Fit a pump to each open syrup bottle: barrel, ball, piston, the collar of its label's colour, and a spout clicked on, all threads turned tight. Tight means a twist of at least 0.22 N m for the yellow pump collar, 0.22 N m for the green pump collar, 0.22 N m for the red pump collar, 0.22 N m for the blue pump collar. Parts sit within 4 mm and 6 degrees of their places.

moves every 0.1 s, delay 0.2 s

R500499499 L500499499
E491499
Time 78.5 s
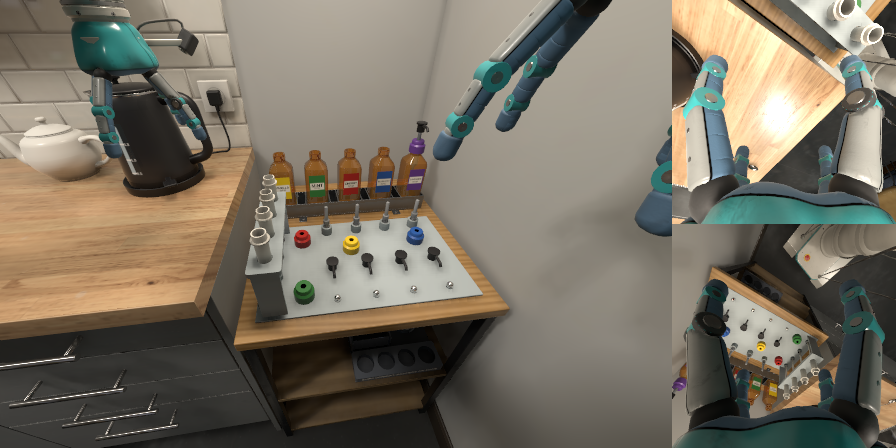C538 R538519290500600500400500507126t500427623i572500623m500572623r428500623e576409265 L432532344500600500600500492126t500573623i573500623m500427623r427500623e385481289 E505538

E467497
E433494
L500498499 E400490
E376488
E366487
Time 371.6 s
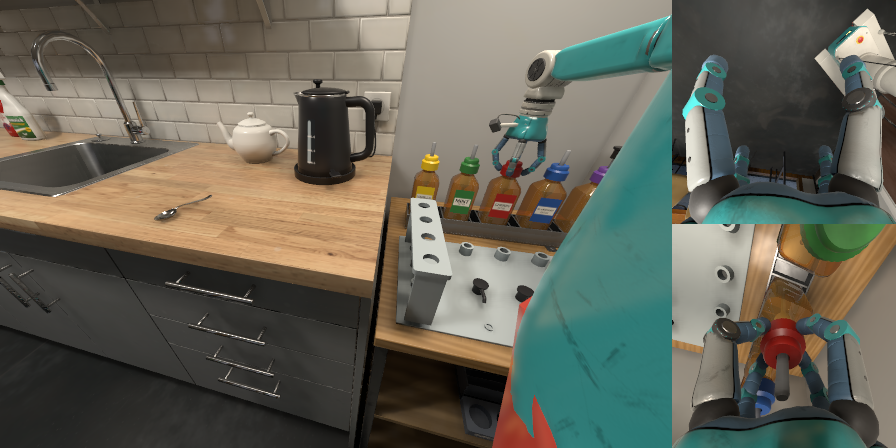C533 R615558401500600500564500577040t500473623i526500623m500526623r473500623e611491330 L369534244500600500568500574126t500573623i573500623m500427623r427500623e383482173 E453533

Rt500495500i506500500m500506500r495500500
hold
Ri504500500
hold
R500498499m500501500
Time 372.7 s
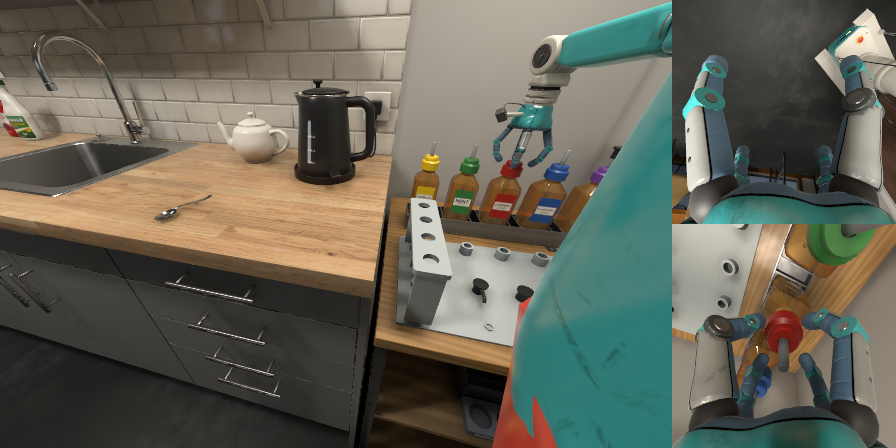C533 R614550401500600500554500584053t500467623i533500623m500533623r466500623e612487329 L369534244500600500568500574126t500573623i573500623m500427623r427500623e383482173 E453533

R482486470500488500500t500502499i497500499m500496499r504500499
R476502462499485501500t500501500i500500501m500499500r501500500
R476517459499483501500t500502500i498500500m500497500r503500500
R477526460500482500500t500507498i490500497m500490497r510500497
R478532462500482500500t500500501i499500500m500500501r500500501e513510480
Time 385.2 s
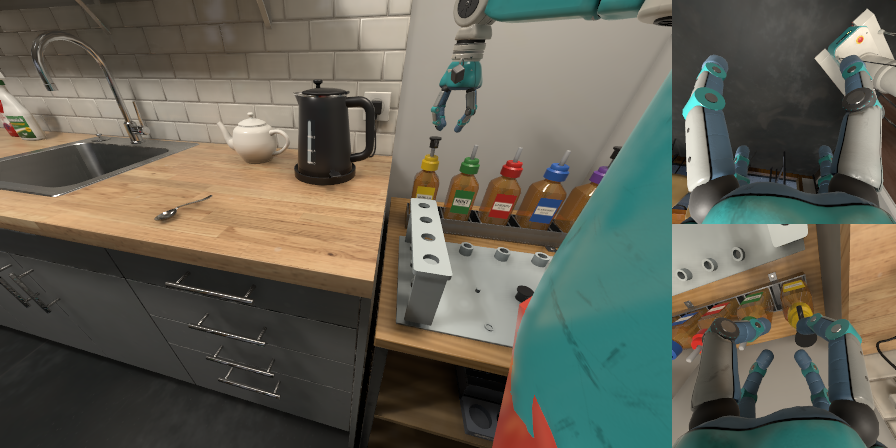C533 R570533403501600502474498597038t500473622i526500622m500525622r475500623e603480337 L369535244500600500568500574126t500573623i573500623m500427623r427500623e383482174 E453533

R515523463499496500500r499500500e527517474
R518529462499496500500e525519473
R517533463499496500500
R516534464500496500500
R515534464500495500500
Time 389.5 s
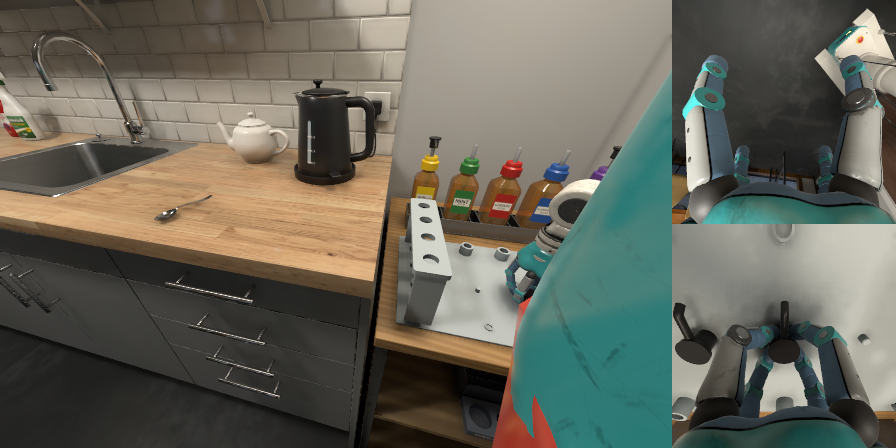C533 R600602337500600501450499586017t500484623i515500623m500515624r485500623e632508286 L369535244500600500568500574126t500573623i573500623m500427623r427500623e383482173 E453533

R500466512t500513493
R499459524
R499457533
R499458537
R499459538
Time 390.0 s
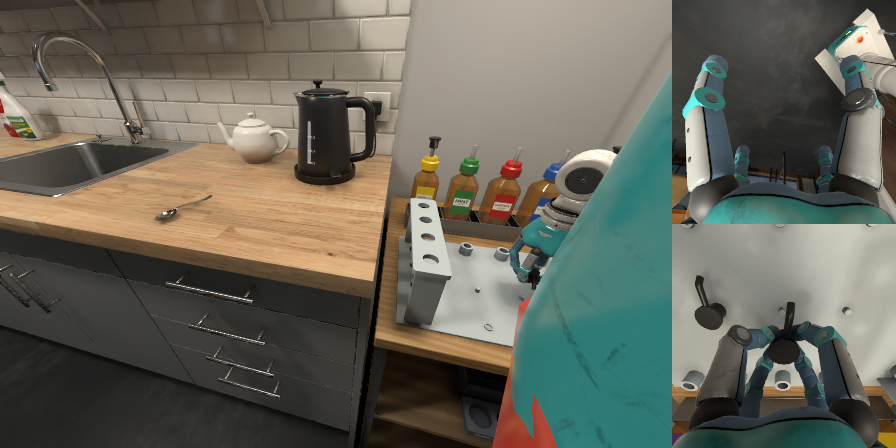C533 R600589343500600501450499586016t500485623i515500623m500514623r486500623e634500290 L369535244500600500568500574126t500573623i573500623m500427623r427500623e383482174 E453533

R499459538
R499459538
R499459538
R499459538
R499459538501500499500
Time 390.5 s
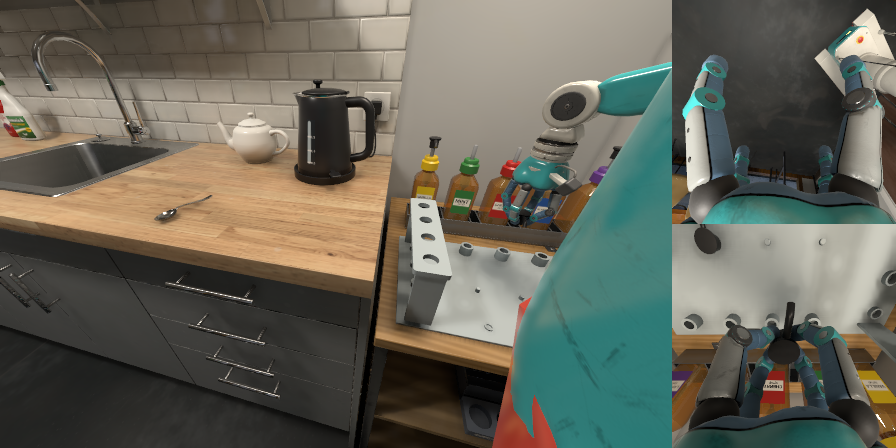C533 R599567363500600501450499586016t500485623i515500623m500514623r486500623e632490302 L369535244500600500568500574126t500573623i573500623m500427623r427500623e383482173 E453533

R499459539
R499460540
R499464542
R499469543
R499479540e472487531
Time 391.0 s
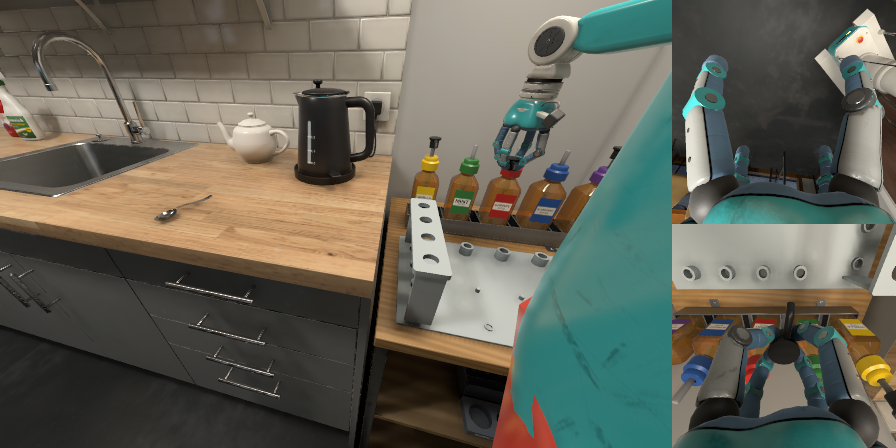C533 R598546384501600502450499586016t500485623i515500623m500514623r486500623e624482317 L369535244500600500568500574126t500573623i573500623m500427623r427500623e383482173 E453533

R501489535e473495527
R502494532e473506524 Le500500500
R501499527501500500500
R499503522
R499502513
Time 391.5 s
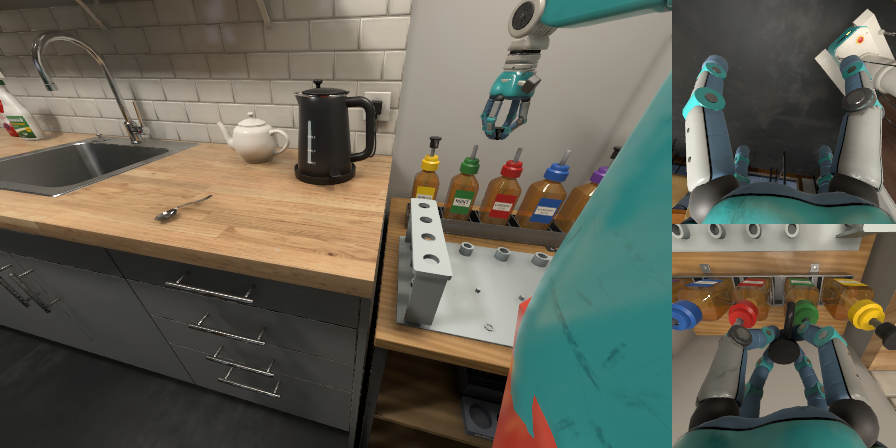C533 R598537404501600501449499586016t500485623i515500623m500514623r486500623e609478332 L369535244500600500568500574126t500573623i573500623m500427623r427500623e383482173 E453533

hold
hold
hold
R494500497500497500500
R488502494500494500500
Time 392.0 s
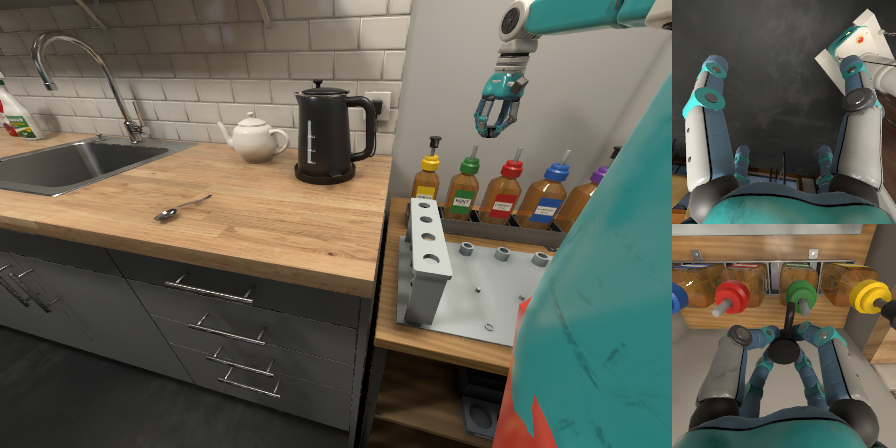C533 R597538410501600501449499586016t500485623i515500623m500514623r486500623e603482337 L369534244500600500568500574126t500573623i573500623m500427623r427500623e383482173 E453533

R486503491500492500500
R486504491500491500500
R490506493500493500500
R494507497
R498508499
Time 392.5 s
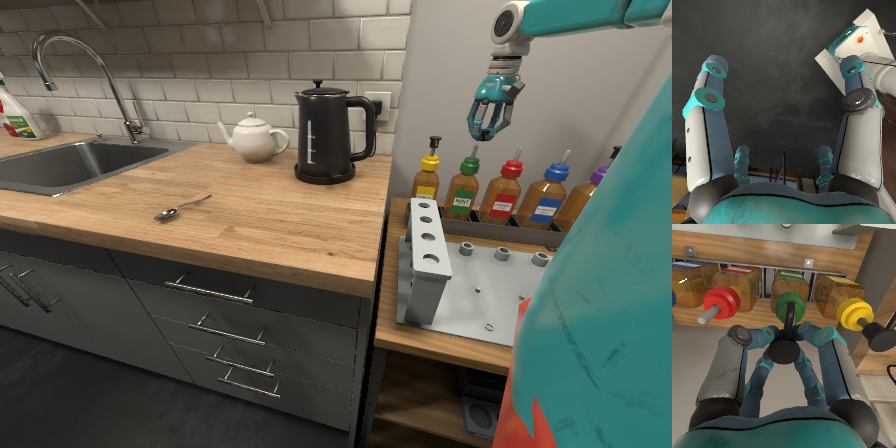C533 R592539407501600501440499580016t500485623i515500623m500514623r486500623e605482336 L369534244500600500568500574126t500573623i573500623m500427623r427500623e383482174 E453533

R500508499
hold
R501501499
Ri481499489m500480489r518499490
R500499500500499500500
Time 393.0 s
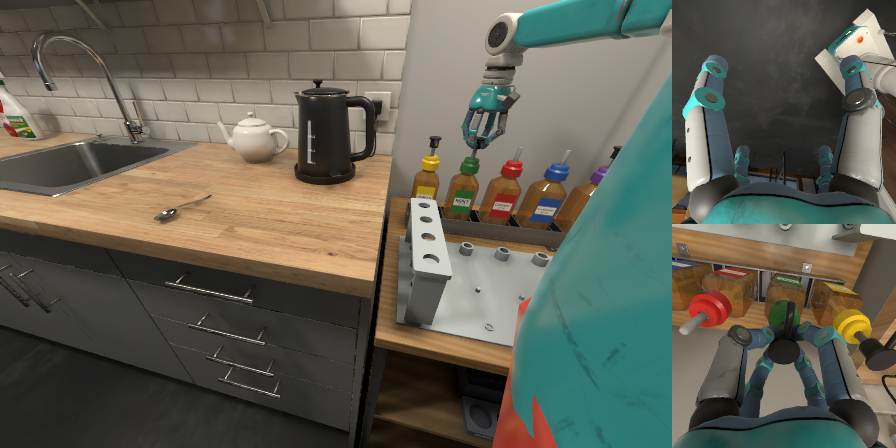C533 R590544406501600501438499578016t500485623i515500623m500514623r486500623e605484335 L369534244500600500568500574126t500573623i573500623m500427623r427500623e383482173 E453533

hold
hold
R501501499t500517491i476499485m500475485r523499486
R501505499t500527481i464499470m500463469r536499471
R501507499t500533472i458500456m500457455r542500457
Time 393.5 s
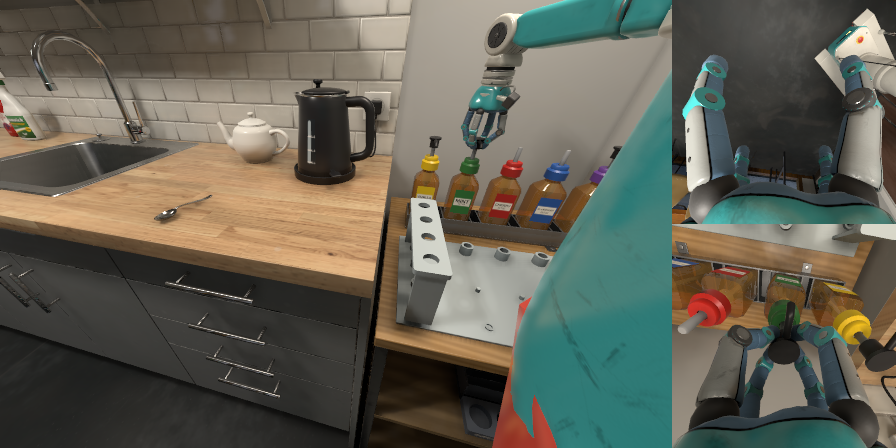C533 R590544407501600501437499578016t500485623i515500623m500514623r486500623e605484335 L369534244500600500568500574126t500573623i573500623m500427623r427500623e383482173 E453533

R500509499
R501514500i459500458
R501518500
R501518499r541500457
R501516499
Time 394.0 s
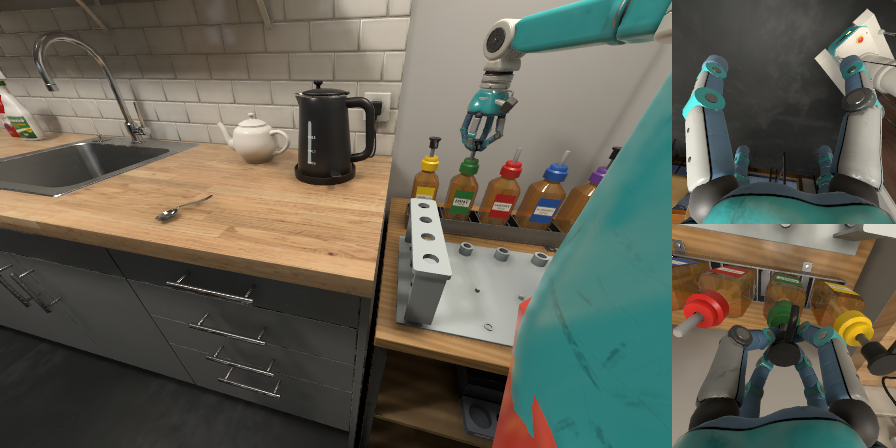C533 R590545407501600503437498578013t500487622i513500621m500513622r487500622e605485336 L369535244500600500568500574126t500573623i573500623m500427623r427500623e383482174 E453533

R501510499
R501504499
R501499499
R501496499
R501493499
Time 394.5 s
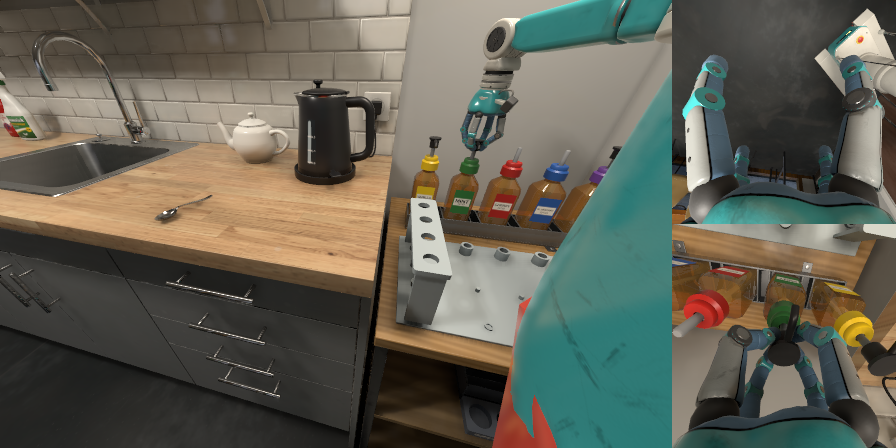C533 R590545407501600502437499578013t500487622i513500621m500513622r487500622e605485336 L369535244500600500568500574126t500573623i573500623m500427623r427500623e383482174 E453533

R500492499
hold
hold
hold
R501499499500496500500
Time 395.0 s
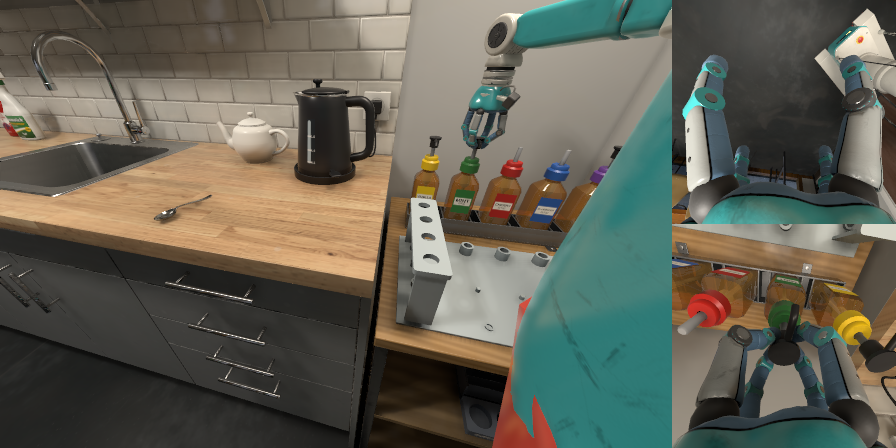C533 R590544406501600501437499578013t500487622i514500621m500513622r487500622e605484335 L369534244500600500568500574126t500573623i573500623m500427623r427500623e383482173 E453533

R501502499500492500500t500525481i465500471m500464469r535500470
Rt500509495i486500493m500485492r514500493
R500500499500498500500t500499500i501500500m500501500r499500500
Rt500498500i502500500m500502500r498500500
Rt500497500i502500500m500502500r498500500
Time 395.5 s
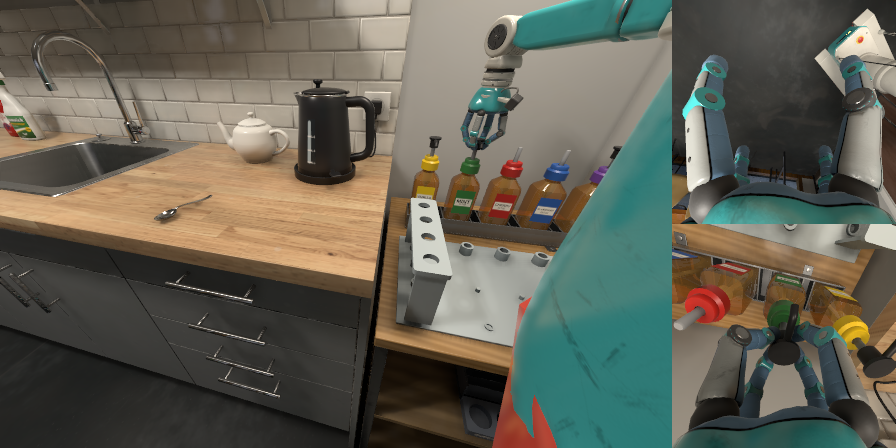C533 R590544406501600502432499573015t500486622i514500622m500514623r486500622e605485335 L369534244500600500568500574126t500573623i573500623m500427623r427500623e383482173 E453533

Rt500497499i503500499m500503499r497500499
Rt500488500i511500500m500513500r488500500
R501499500t500490501i511500500m500512500
Ri509500501m500509500r491500501
Rm500504500
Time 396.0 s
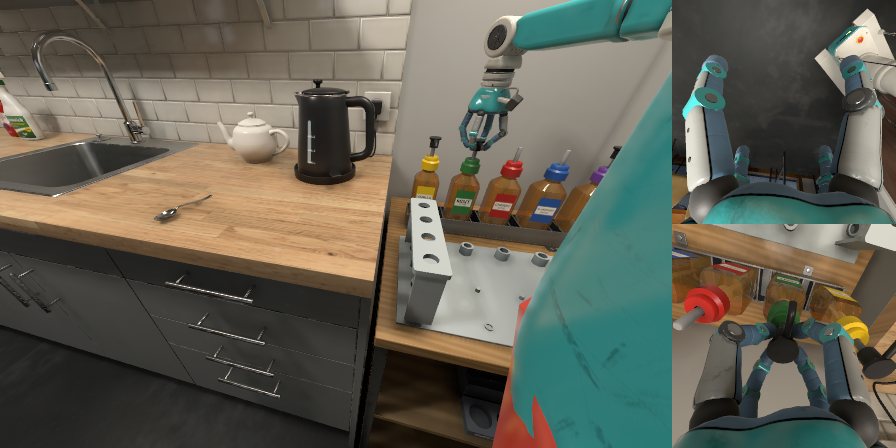C533 R590545406501600501432499573031t500477622i521500622m500522623r478500622e605485335 L369534244500600500568500574126t500573623i573500623m500427623r427500623e383482173 E453533

R500497499
R500488499t500499500
R502478498
R505471489500501500500
R508470479t500501500i499500500m500499500r501500500
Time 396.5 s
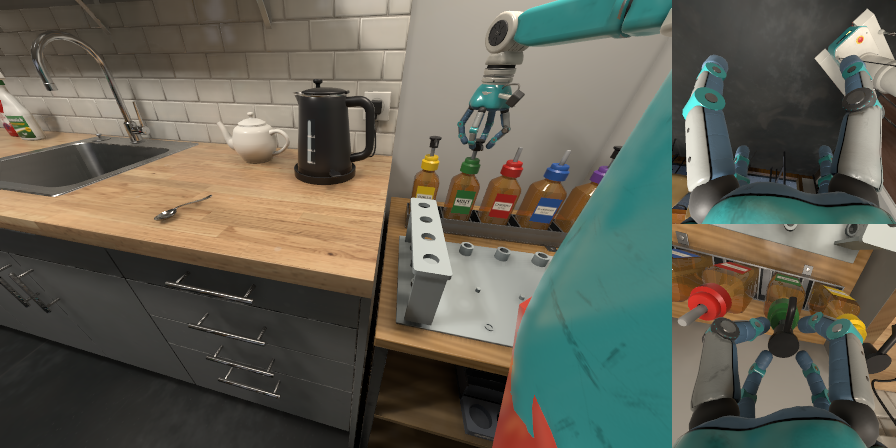C533 R590542406501600502432499573042t500472623i528500623m500528623r472500623e606484335 L369534244500600500568500574126t500573623i573500623m500427623r427500623e383482173 E453533

R509482472500501500500t500500501i500500501m500500501r499500500
R509497470499502501500r499500500e524497477
R510504470r499500500e525517476
R513510468499502500500e525523472
R516519461500503500500t500500499i500500499m500500499
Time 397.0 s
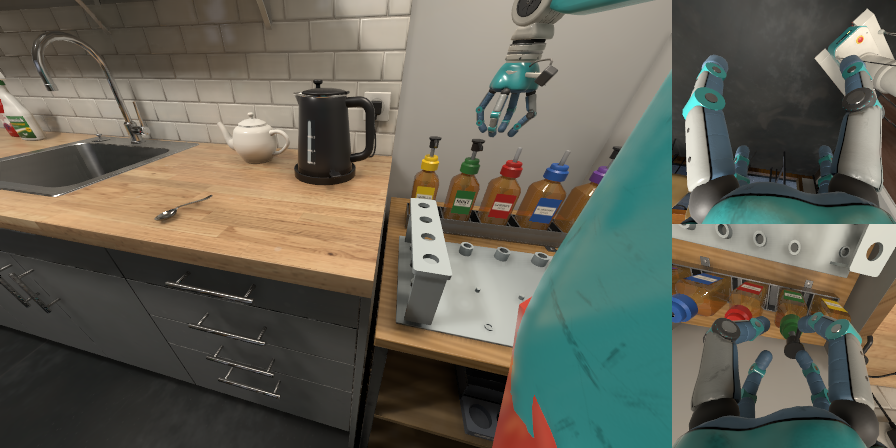C533 R594533395500600501434499575043t500472624i528500624m500528624r472500623e616474327 L369534244500600500568500574126t500573623i573500623m500427623r427500623e383482174 E453533

R517527457500504500500
R516532458500504500500
R515536461499503501500
R514538463499503501500
R514538462499503500500
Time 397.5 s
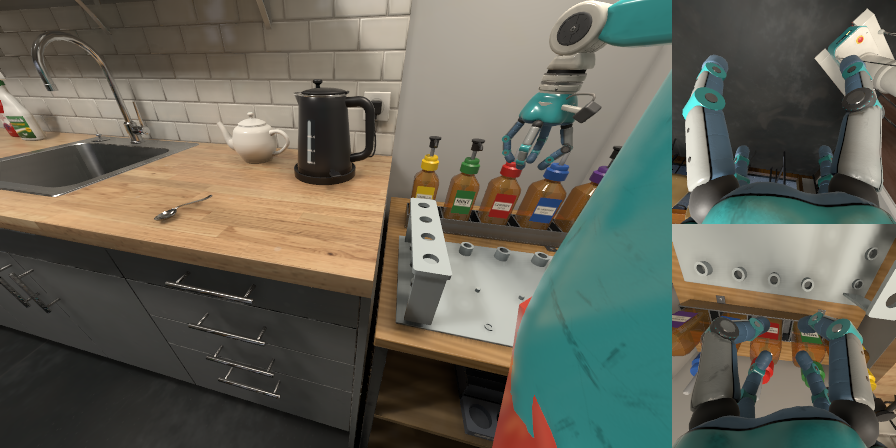C533 R603546374501600502438499579043t500472623i528500623m500528623r472500623e629486309 L369534244500600500568500574126t500573623i573500623m500427623r427500623e383482174 E453533

R514537462500503500500
R514537462500503501500
R514537462500503501500
R514538462500503500500
R514538462500504500500
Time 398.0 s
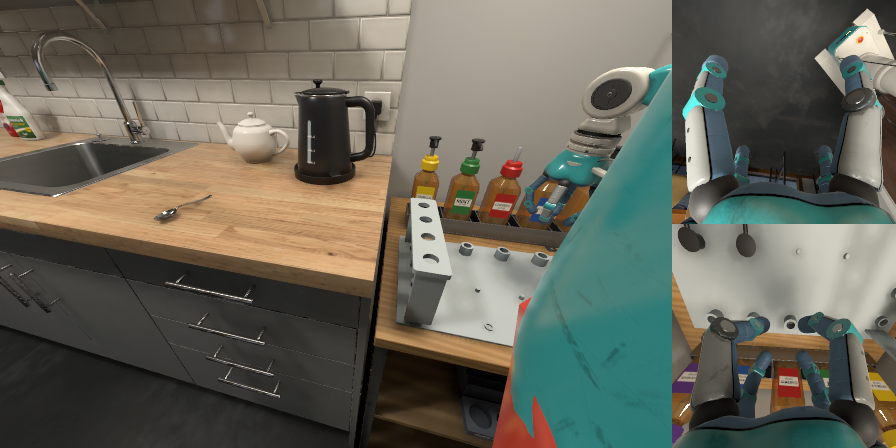C533 R611567354500600501443499582043t500472623i528500623m500528623r472500623e635495290 L369534244500600500568500574126t500573623i573500623m500427623r427500623e383482174 E453533

R514538464499504500500
R513539466499503500500
R510535473500502500500
R506526484
R503516493
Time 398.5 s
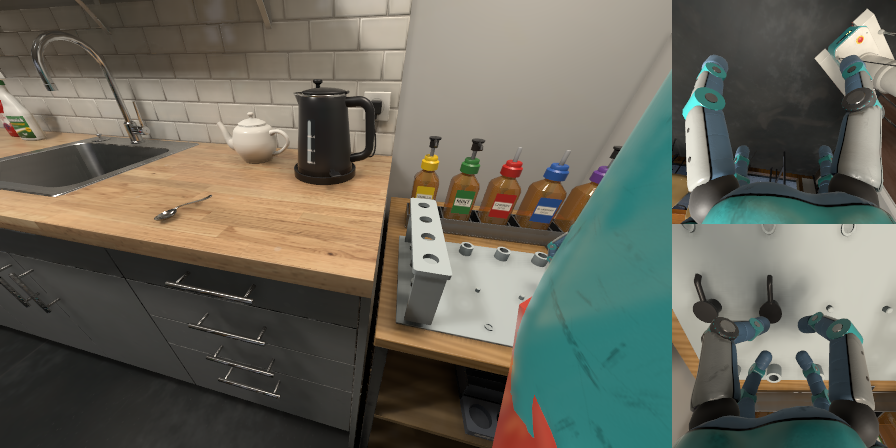C533 R618588334500600500448500586043t500472623i528500623m500528623r472500623e636502273 L369534244500600500568500574126t500573623i573500623m500427623r427500623e383482173 E453533

R501507498
hold
hold
R504506501500501500500t500502500i498500500m500498500r502500500
R507514502501502500500t500503499i495500499m500495499r506500498
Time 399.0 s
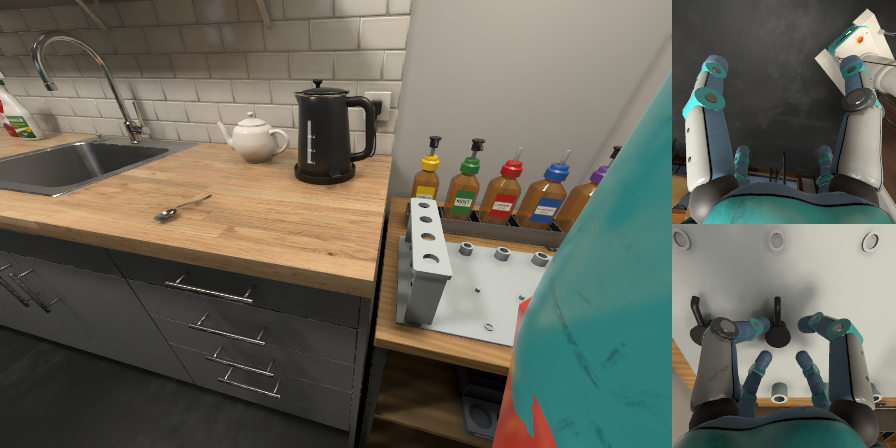C533 R619594331500600501449499586043t500472623i528500623m500528623r472500623e634506270 L369534244500600500568500574126t500573623i573500623m500427623r427500623e383482173 E453533

R505518502t500502500i499500500m500498500r502500500
R502515500500500499500t500504499i494500498m500494498r507500498
R501508500t500498501i501500501m500501501r499500501
Rt500499501
hold
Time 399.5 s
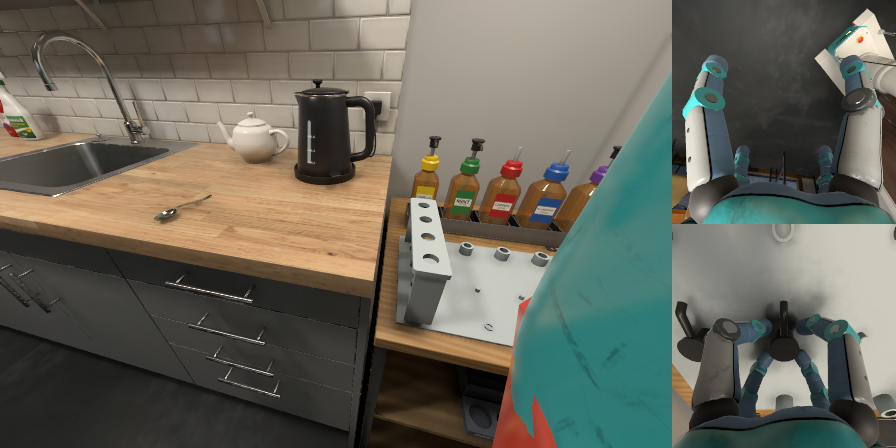C533 R621602332501600501450499586035t500475622i524500622m500524622r477500622e632510271 L369534244500600500568500574126t500573623i573500623m500427623r427500623e383482173 E453533

Rt500504500i497500500m500497500r503500500
Rt500505500i495500500m500495500r505500500
Rt500505500
Rt500505500i495500500m500495500r505500500
Rt500505500i495500500m500495500r505500500
Rt500505500i495500500m500495500r505500500
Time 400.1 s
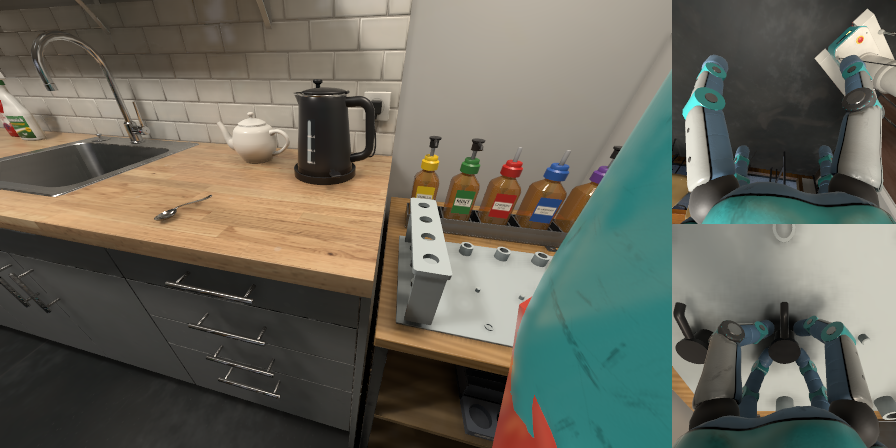C533 R621602332501600501450499586031t500478623i522500623m500522623r479500623e632511271 L369534244500600500568500574126t500573623i573500623m500427623r427500623e383482173 E453533

Rt500505500i495500500m500495500r505500500
Rt500505500i495500500m500495500r505500500
Rt500501499i498500499m500498499r501500499
Rt500505497i491500496m500491496r509500496
Rt500510494i484500491m500484491r516500491
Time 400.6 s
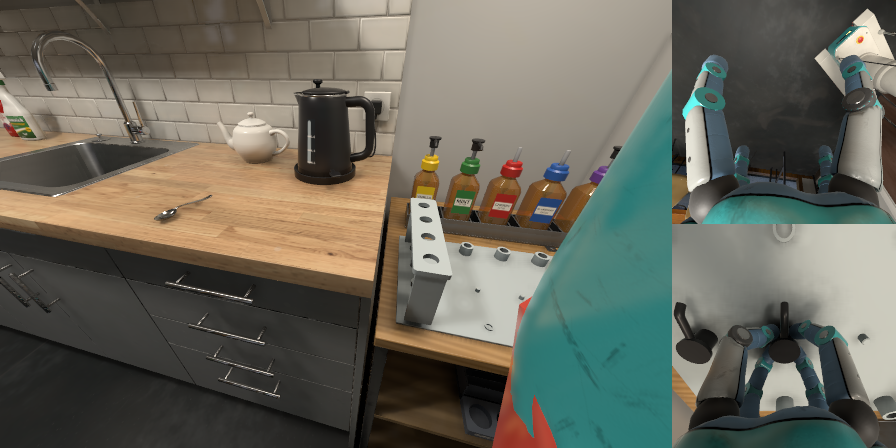C533 R621602332501600501450499586019t500484624i517500624m500517624r484500624e632511271 L369534244500600500568500574126t500573623i573500623m500427623r427500623e383482174 E453533

Rt500514493i480500489m500480489r520500489
R500497500t500513493i481500489r519500489
R500488500
R500478502m500481489
R500467512r517500490
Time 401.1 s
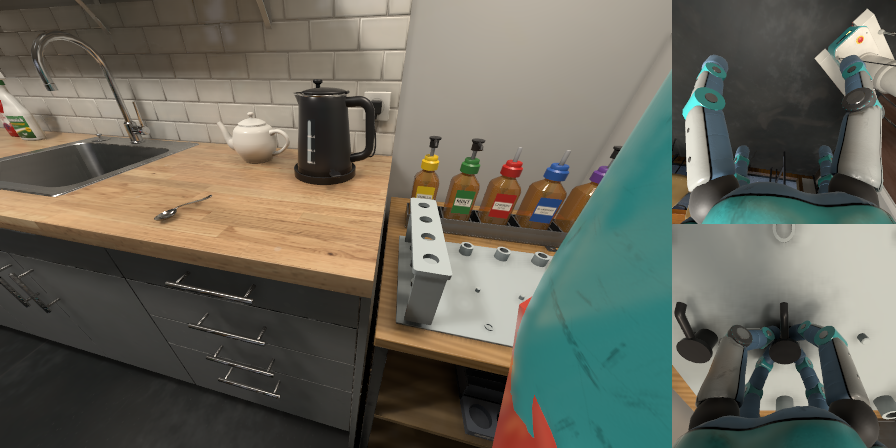C533 R621601332501600501450500586016t500486622i515500623m500516623r486500622e632511271 L369534244500600500568500574126t500573623i573500623m500427623r427500623e383482173 E453533

R501459524t500511494
R500457533
R500458537
R501458538
R501458537
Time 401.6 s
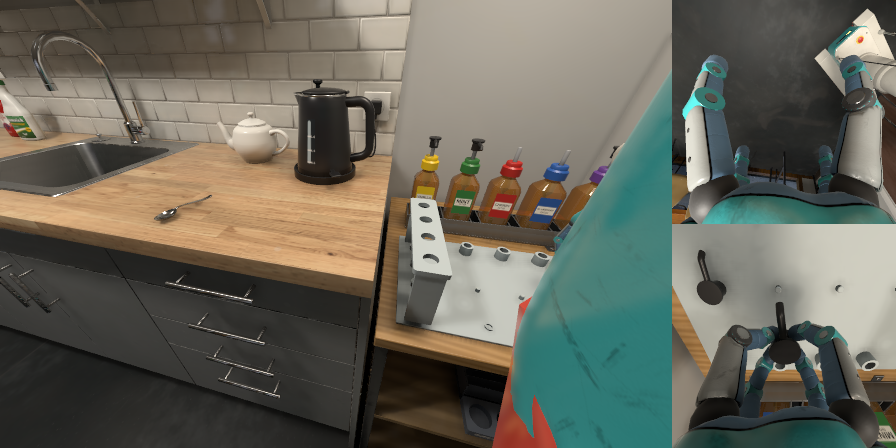C533 R621582343501600501450499586016t500486622i515500623m500515622r486500622e636502276 L369534244500600500568500574126t500573623i573500623m500427623r427500623e383482173 E453533

R501458538
R501459538
R501459538
R501459538
R501459538
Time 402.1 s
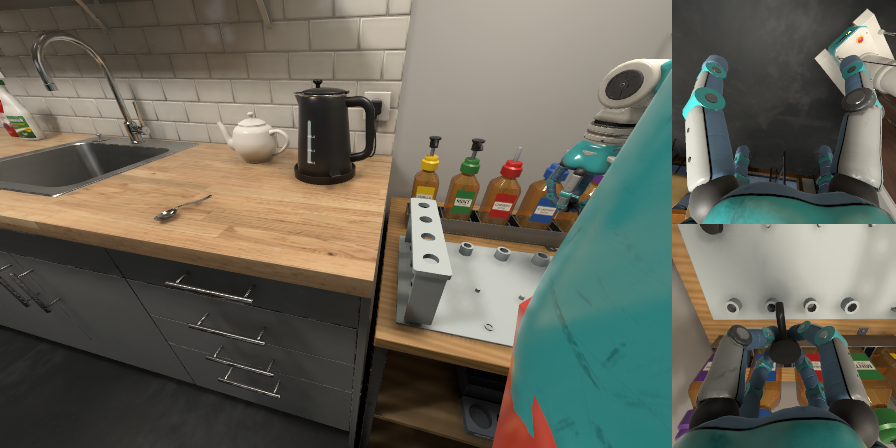C533 R621560364500600501450499586016t500486622i515500623m500515622r486500622e635493292 L369534244500600500568500574126t500573623i573500623m500427623r427500623e383482173 E453533

R501460539
R501464542
R501469545501499499500
R502480542
R502490539e469491539
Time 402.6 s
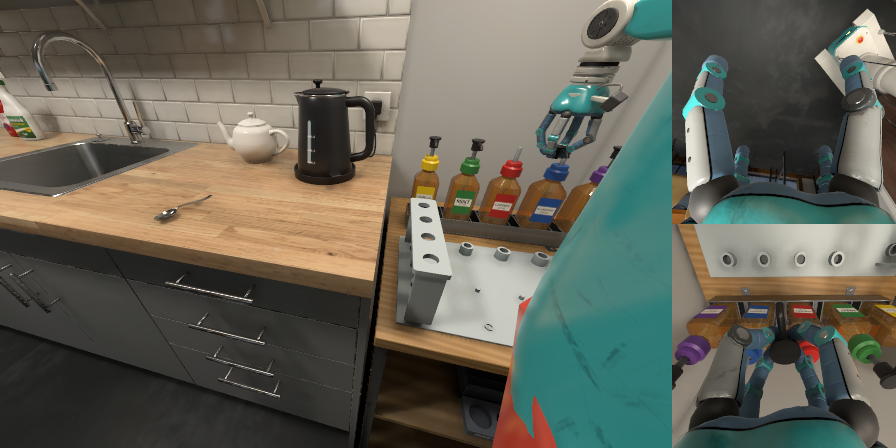C533 R621540386500600501450499586016t500486622i515500623m500515622r486500622e628484311 L369534244500600500568500574126t500573623i573500623m500427623r427500623e383482173 E453533

R503496533e469495535
R503499526501501500500e472502529
R502502516e480505519
R500501507
hold
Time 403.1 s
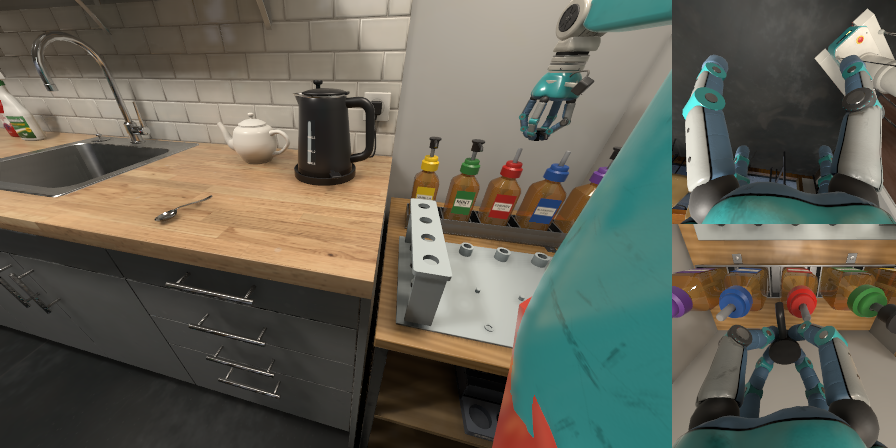C533 R622538403500600501449499586016t500486622i515500623m500515622r486500622e612481330 L369535244500600500568500574126t500573623i573500623m500427623r427500623e383482173 E453533

hold
R500499500
hold
hold
R495501496500502500500
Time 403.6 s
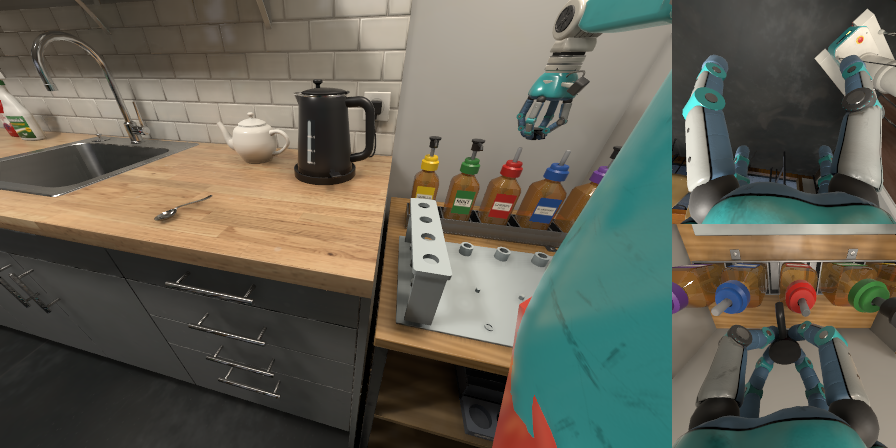C533 R622538404500600501449499586016t500486622i515500623m500515622r486500622e610481332 L369534244500600500568500574126t500573623i573500623m500427623r427500623e383482173 E453533

R490502493500505500500
R486503491500506500500
R485504491500506500500
R489506494500505500500
R494508497
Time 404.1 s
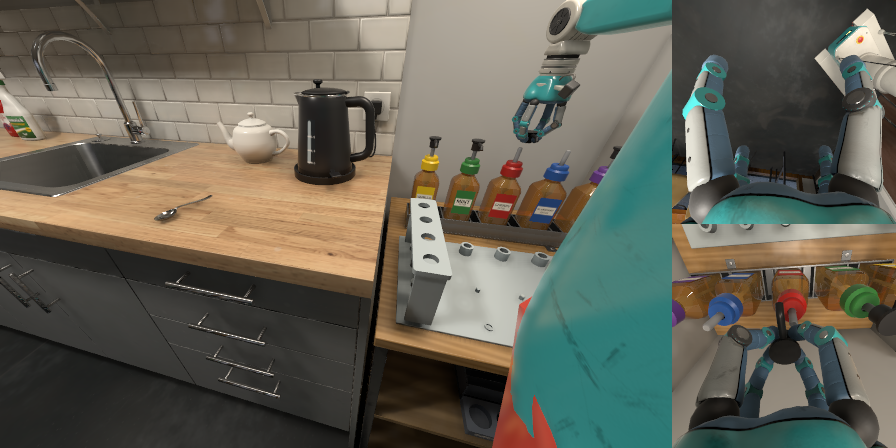C533 R617539402501600501455499589016t500486622i515500623m500515622r486500622e613481329 L369534244500600500568500574126t500573623i573500623m500427623r427500623e383482173 E453533

R498509499
R500508499500500501500
hold
R501500500
hold
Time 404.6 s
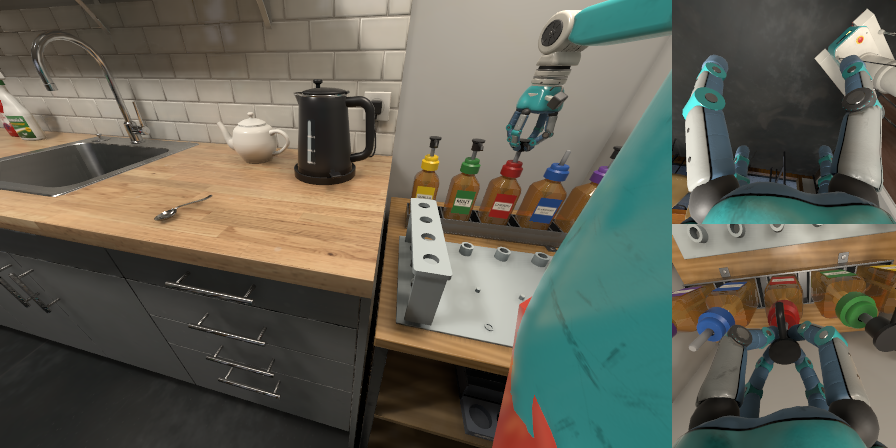C533 R615544400501600501458499591016t500486622i515500623m500515622r486500622e614483328 L369534244500600500568500574126t500573623i573500623m500427623r427500623e383482173 E453533

Ri481500489m501482490r517500491
Rm501482490
Rt500512494i479500488m501480489r518500490
R500501499t500522485i467500475m501468476r531500477
R500504499t500531474i458500457m501459458r541500459
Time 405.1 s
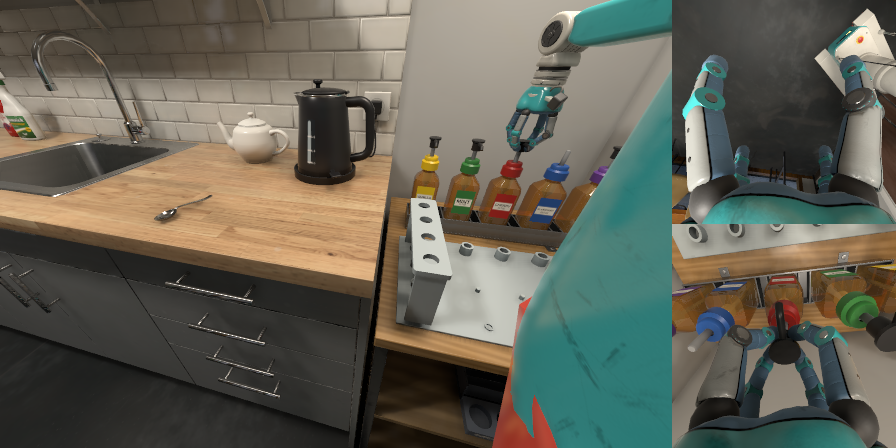C533 R615544401500600501458499591016t500486622i515500623m500515622r486500622e614483328 L369534244500600500568500574126t500573623i573500623m500427623r427500623e383482173 E453533

R501507499m501459458
R501508500m501459459
R501512499m501460459
R501517499
R501518499
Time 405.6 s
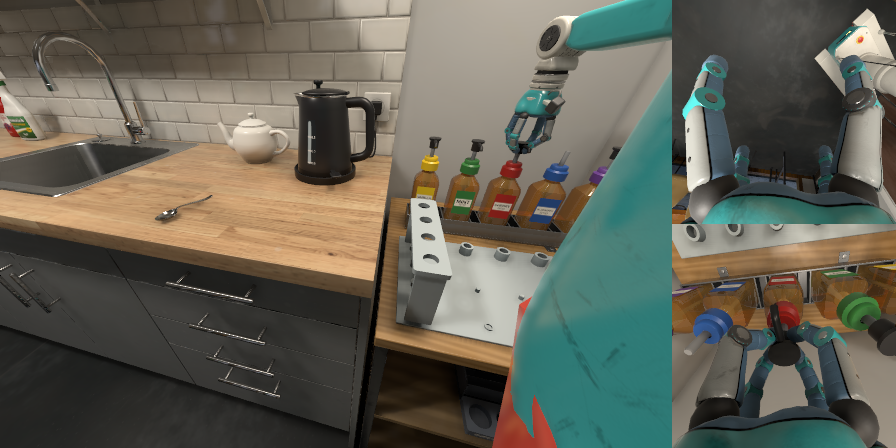C533 R615545401501600502458498591013t500487621i513500621m500514621r486500621e614484329 L369535244500600500568500574126t500573623i573500623m500427623r427500623e383482174 E453533

Ri460500460r540500459
R501512499
R501505499
R501500499
R501496499
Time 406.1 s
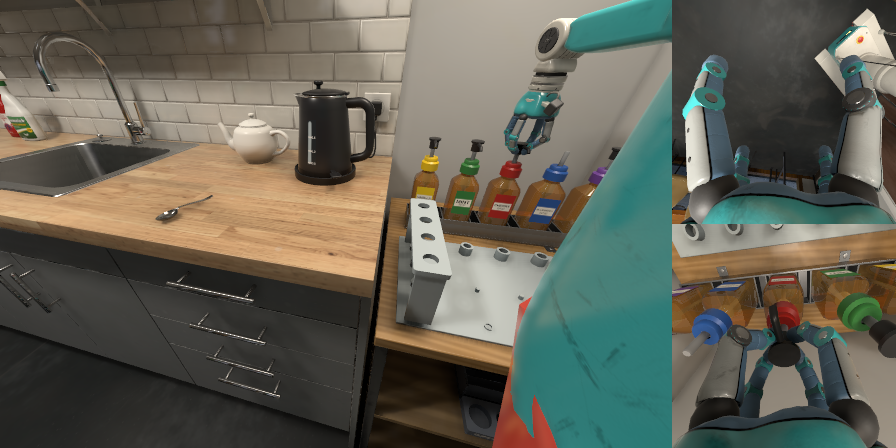C533 R615545401501600502458498591013t500487621i513500621m500514621r486500621e614485329 L369535244500600500568500574126t500573623i573500623m500427623r427500623e383482174 E453533

R500494499
R500492499
hold
R501495500
hold
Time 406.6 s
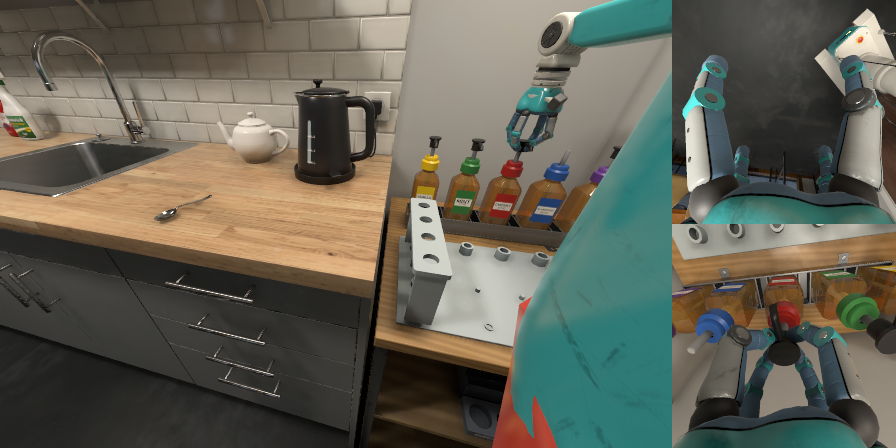C533 R615544400500600501458499591013t500487621i513500621m500514621r487500621e614484328 L369534244500600500568500574126t500573623i573500623m500427623r427500623e383482173 E453533

R500496500
hold
hold
R500499499500504500500
R500500499500507500500
R501501499500508500500
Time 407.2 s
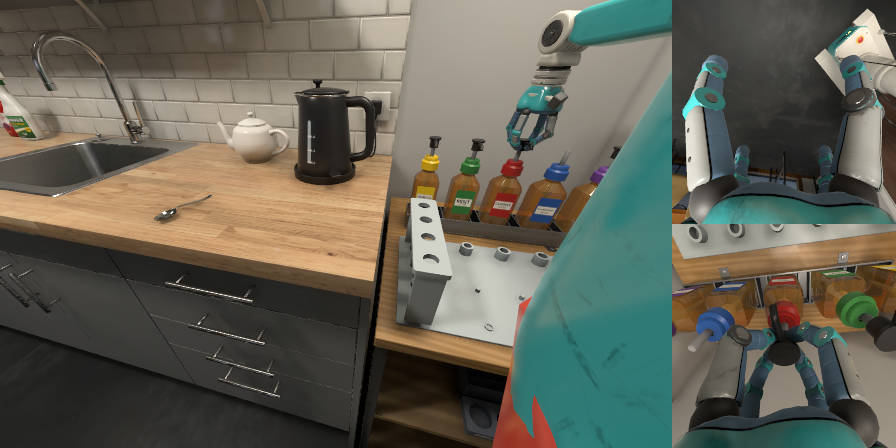C533 R615544400500600501458499591013t500487621i513500621m500514621r487500621e614483328 L369534244500600500568500574126t500573623i573500623m500427623r427500623e383482173 E453533

R501501500500508500500t500524483i466500472m500466472r534500472
Rt500509495i486500493m500486493r514500493
R500500499t500499500i501500500m500501500r499500500
Rt500498500i501500500m500501500r498500500
Rt500497499i502500499m500502499r498500499
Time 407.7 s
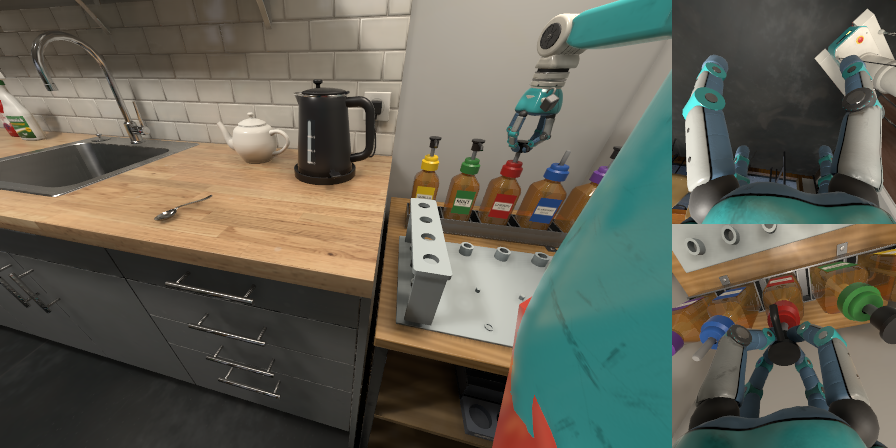C533 R615544401501600501470499595014t500486621i514500622m500514622r486500622e614484328 L369534244500600500568500574126t500573623i573500623m500427623r427500623e383482173 E453533

Rt500497499i503500499m500503499r497500499
Rt500489500i512500500m500511500r489500500
Rt500490502i512500501m500511501r488500501
Rt500492502i509500502r491500502
Ri504500501m500504501r496500501
